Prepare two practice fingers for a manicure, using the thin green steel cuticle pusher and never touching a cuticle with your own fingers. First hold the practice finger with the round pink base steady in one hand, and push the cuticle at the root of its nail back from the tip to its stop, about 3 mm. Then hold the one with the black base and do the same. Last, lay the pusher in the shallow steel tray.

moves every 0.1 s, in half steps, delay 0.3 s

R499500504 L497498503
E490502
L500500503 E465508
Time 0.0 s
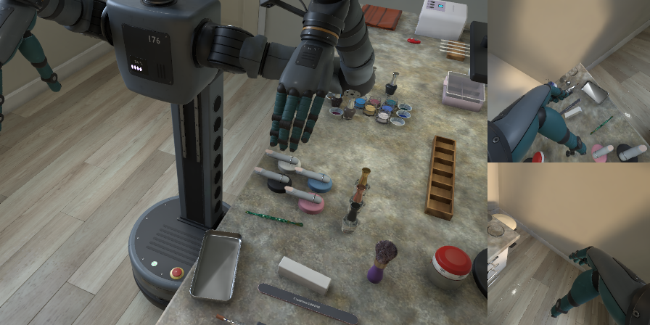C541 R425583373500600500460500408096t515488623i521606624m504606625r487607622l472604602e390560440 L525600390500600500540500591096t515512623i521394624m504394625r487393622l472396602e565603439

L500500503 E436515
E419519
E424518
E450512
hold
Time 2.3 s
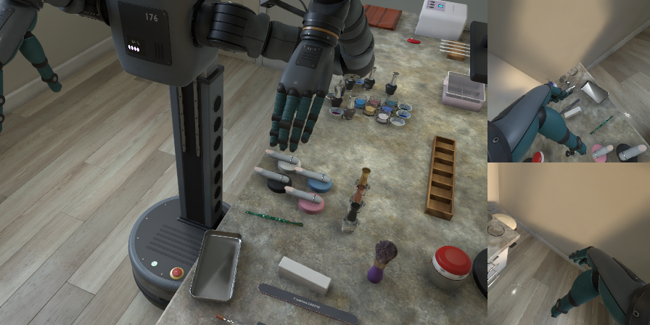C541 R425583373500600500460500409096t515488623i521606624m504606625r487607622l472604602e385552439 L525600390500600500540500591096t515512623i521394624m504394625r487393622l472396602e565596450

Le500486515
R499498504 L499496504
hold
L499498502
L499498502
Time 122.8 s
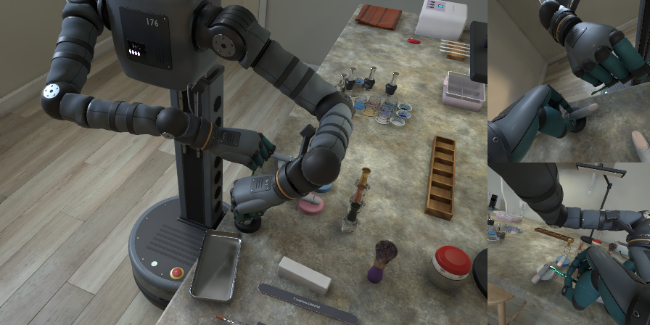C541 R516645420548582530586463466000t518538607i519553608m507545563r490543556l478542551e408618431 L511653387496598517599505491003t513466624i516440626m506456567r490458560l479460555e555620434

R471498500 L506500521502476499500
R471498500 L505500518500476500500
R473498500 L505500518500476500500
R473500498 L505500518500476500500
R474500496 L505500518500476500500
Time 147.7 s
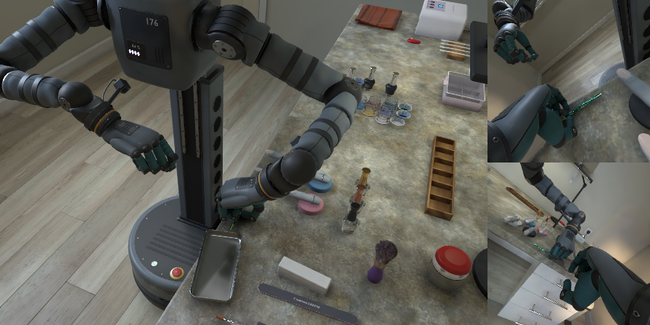C541 R466641400536592482583460460007t518532606i518562608m507544574r490541566l478539560e369613448 L505663391496600501594504467001t517465606i519441608m506457575r490460566l478461560e560613436

Lt500499500i500505500
Lt500502500i500501500
Lt500499498i500502498m500499498r500500498l501500499
Lm500500497r500500497l501500497
Lt501496499i501503499m500500497
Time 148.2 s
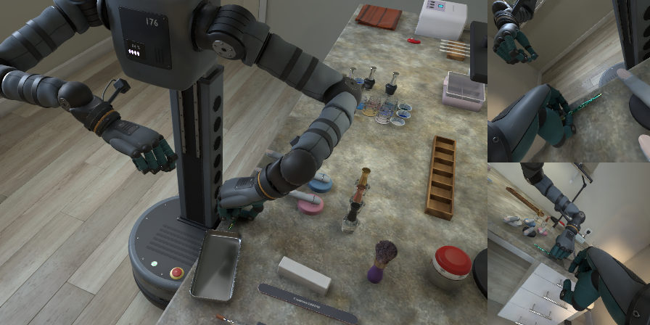C541 R466641400536592482583460460007t518532606i518562608m507544574r490541566l478539560e369613448 L505663392496600501594504467000t517464606i519445608m506457574r490460566l478461560e560613436

Lm500500497r500500497
Lt501496499i501504499m500500497r500500497l500500498
Lm500500497l500500498
Lt500497499m500500497r500500497
Lr499499498l500499499
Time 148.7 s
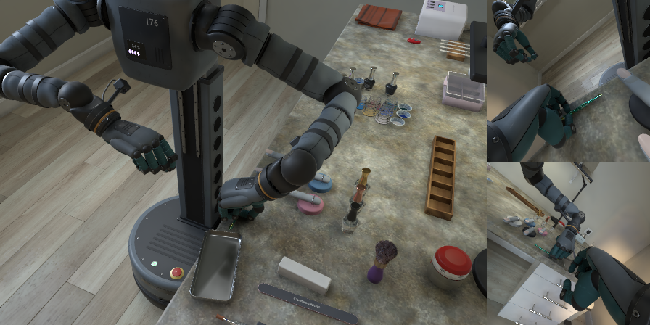C541 R466641400536592482583460460007t518532606i518562608m507544574r490541566l478539560e369613448 L505663391496600501594504467000t518463605i519446608m506457570r490460562l479461556e560613436

Ll500499499
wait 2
L499494502m500500501r500500501
L501488502m500500502l501500501
L499482502r500500502
L499480502t501495498i501505497
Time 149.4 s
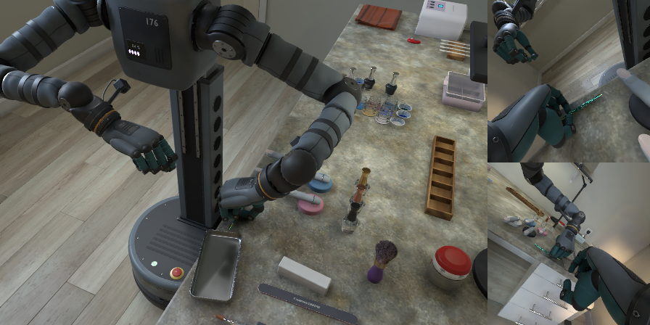C541 R466641400536592482583460460007t518532606i518562608m507544574r490541566l478539560e369613448 L505663391496600501594504467000t518463606i519446608m506457567r490459560l478460554e560613436

L499472496500498500500
L498464491501496498500t501494498i500506497
L497460482501494498500t501493497i500507496
L495464475502492499500
L488478463502492499500t501492496i502508496r500500499
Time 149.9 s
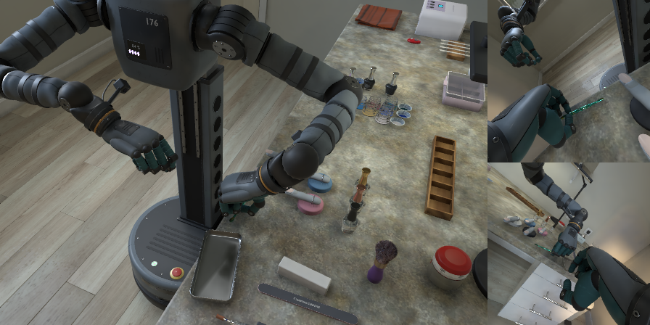C541 R466641400536592482583460460007t518532606i518562608m507544574r490541566l478539560e369613448 L505657390496600501595504468000t518463606i520446608m506457569r490459562l479460555e560611435

L482492455502492499500t501491495i502509495m500500499
L487498461503492497500
L491500468501492498500t501490494i501510493l500500499
L490500470500494500500
L487500467501494498500t502488494i501511493r500500499
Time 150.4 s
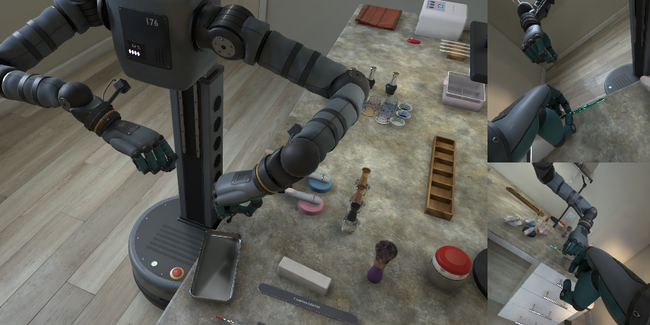C541 R466641400536592482583460460007t518532606i518562608m507544574r490541566l478539560e369613448 L502651381499600504597502475000t518463606i521447608m506456569r490459561l479460555e559600424

L483502458501492498500
L481502451502492499500t502487493i503512492m500499499r500499499
L479500450503492497500
L479504450501492496500t502486492i503513491r500499499l500500499
L481510453501494498500
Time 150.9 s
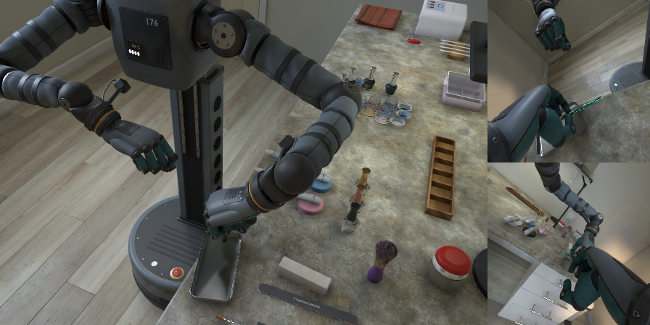C541 R466641400536592482583460460007t518532606i518562608m507544574r490541566l478539560e369613448 L499652370499600506598502482000t518462606i519447608m506457568r490459560l479460555e550610415

L485514460500496500500t502485491i503514490m500500499r500500499
L491514472498498499500
L496510484t502484490i503516489m500500498r500500499l501499499
L497504495
Lt503483489i504517488
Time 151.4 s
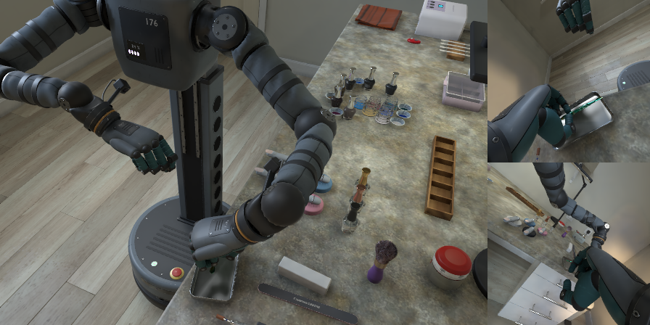C541 R465641400536592482583460460007t518532606i518562608m507544574r490541566l478539560e369613448 L495655357501600508599500487000t518462606i519447608m506456567r490458559l478460554e539615406

hold
L499498504t503482488i504517487r500499499l500500499
L499502504
L499506504t503481487i505518486m500500499
L499508504
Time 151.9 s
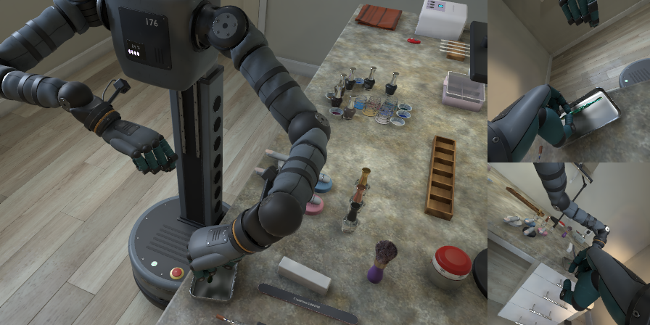C541 R466641400536592482583460460007t518532606i518562608m507544574r490541566l478539560e369613448 L494656355501600508599500488000t518462606i519447609m506456565r490458558l479459553e538615406

L499510504t503480486i505519485r500500499
L499510504
L499510504t503479485i505520483m500499499l500499499
L499510502
L499510502
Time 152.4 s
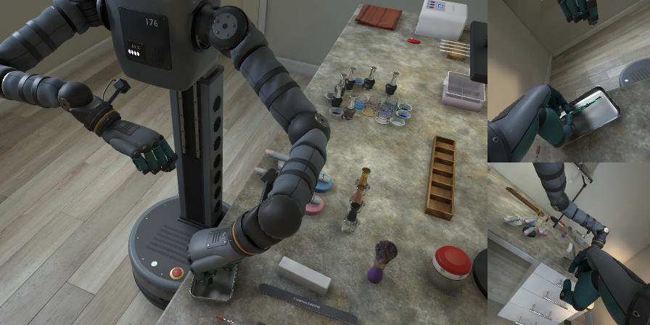C541 R466641400536592482583460460007t518532606i518562608m507544574r490541566l478539560e369613448 L494658355501600507599500488000t518462606i519447609m506456564r490457557l478459552e538616406

L499508504
L499506504
L499506502
L499508502
L499496504
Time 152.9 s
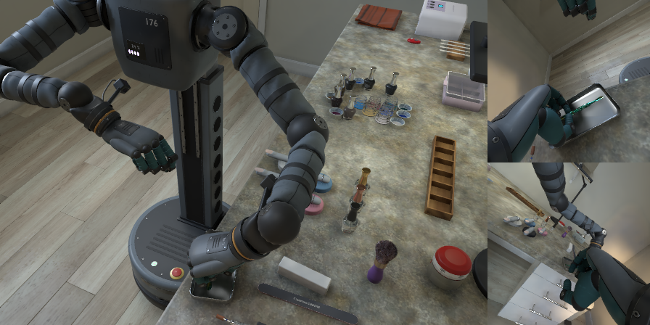C541 R466641400536592482583460460007t518532606i518562608m507544574r490541566l478539560e369613448 L494661355501600508599500488000t518462606i519448608m506455563r490457557l478458551e538617406

hold
hold
hold
hold
hold
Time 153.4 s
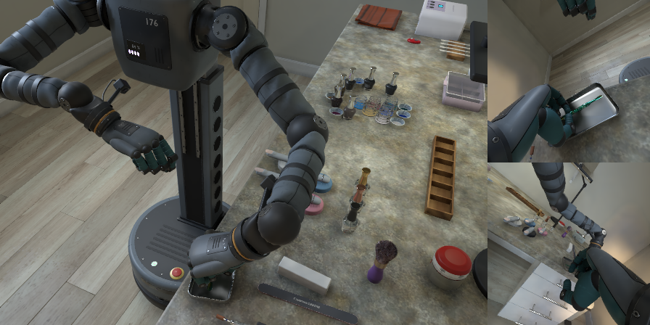C541 R466641400536592482583460460007t518532606i518562608m507544574r490541566l478539560e369613448 L494661355501600508599500488000t518462606i519447608m506455563r490457557l478458551e538617406

Lt502487492i503513491
Lt500498499i500503499
Lt500501500i500499500
Lt500502500i500498500
Lt500502500
Lt500503500i500498500
Lt500506501i499492500m500501503r500501502l500501502
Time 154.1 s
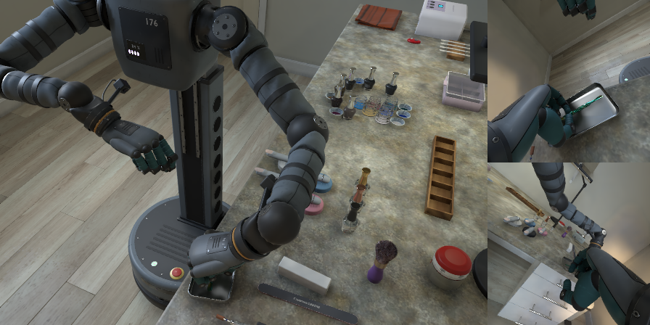C541 R466641400536592482583460460007t518532606i518562608m507544574r490541566l478539560e369613448 L494661355501600508599500488000t518463607i519446609m506455563r490457557l478458551e538617406

Lt500504500i499491500m500501506l501502503
Li499491500r500502506l501502506
Li499493500m500500506r500500504l500501503
Li499496500m500500505r500501503
L497500503m500501505r500501505l500501504
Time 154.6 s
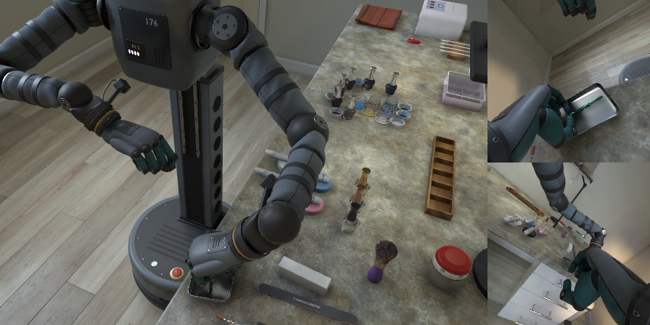C541 R466641400536592482583460460007t518532606i518562608m507544574r490541566l478539560e369613448 L494661355501600507599500488005t518468606i518440607m506456567r490458558l478460553e538617406

L497498503t500498499i500501500r500501504l501501503
L498494501t500494497i501506498m500500499r500500501l501500501
L499488502t501489495i502511496m500500497r500500497l501500497
L499478504t501489495i502511495
L501468504t499505503i499497503m500500502r500500502l500500502
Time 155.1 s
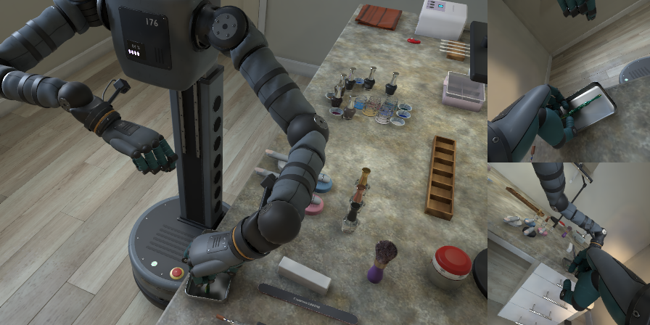C541 R466641400536592482583460460007t518532606i518562608m507544574r490541566l478539560e369613448 L494661355501600508599500488006t518467606i518437607m506457574r490460566l479461559e538617406

L507460504m500500502r500500502
L513452504t499508504m500500502
L522446504m500500501r499500501
L530444505i500499500
L542450506
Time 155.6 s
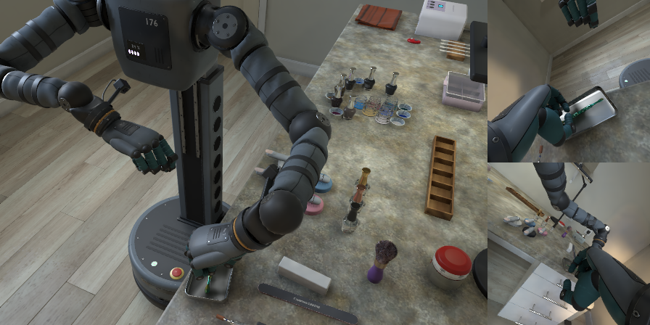C541 R466641400536592482583460460007t518532606i518562608m507544574r490541566l478539560e369613448 L496651355501600507599500488004t517467606i518439608m506457573r491460565l479461559e539614406

L552458509
L555460510
L550462508
L538470507
L525480507
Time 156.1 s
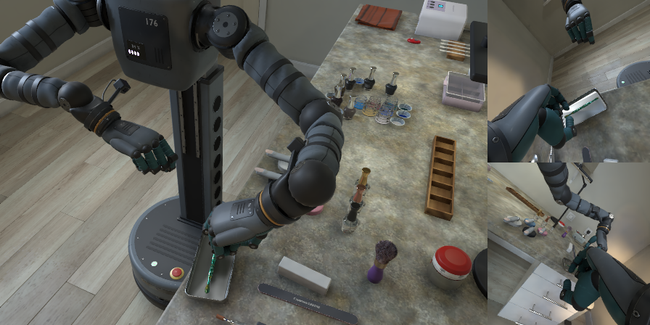C541 R466641400536592482583460460007t518532606i518562608m507544574r490541566l478539560e369613448 L507639356501600507599500488004t517467607i518438608m507457574r490460566l479461560e545607407

hold
L501498504
hold
hold
hold
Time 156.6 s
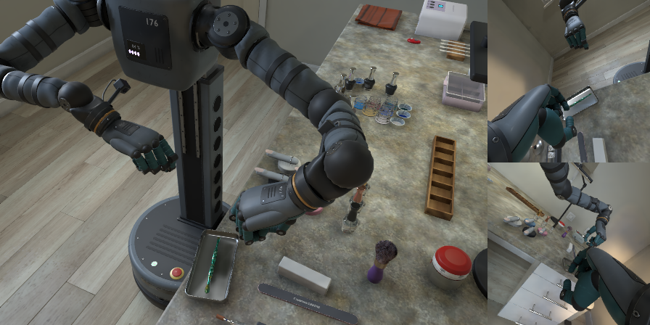C541 R466641400536592482583460460007t518532606i518562608m507544574r490541566l478539560e369613448 L514633357501600507599500488004t517467607i518438608m507457574r490460566l479461560e546604408

hold
hold
hold
hold
hold
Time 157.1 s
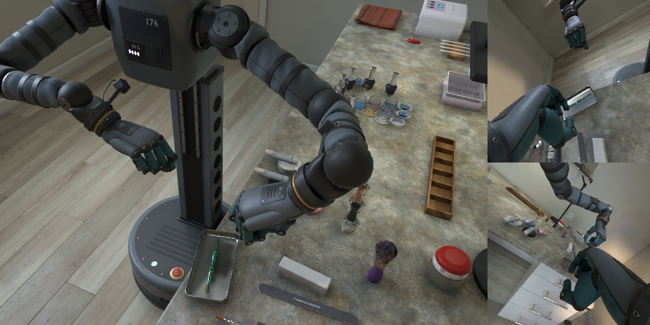C541 R466641400536592482583460460007t518532606i518562608m507544574r490541566l478539560e369613448 L514634357501600508599500488004t517467607i518438608m507457574r490460566l479461560e546604408

hold
hold
hold
hold
hold
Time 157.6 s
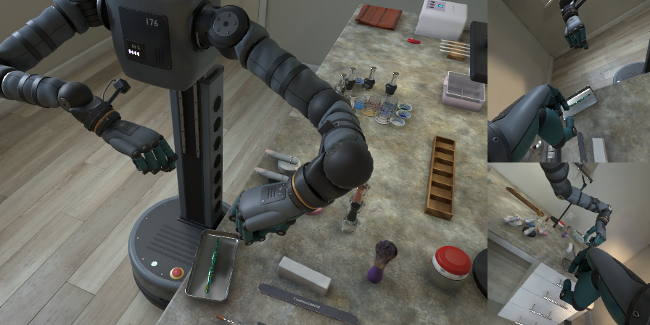C541 R466641400536592482583460460007t518532606i518562608m507544574r490541566l478539560e369613448 L514634357501600508599500488004t517467607i518438608m507457574r490460566l479461560e546604408

done
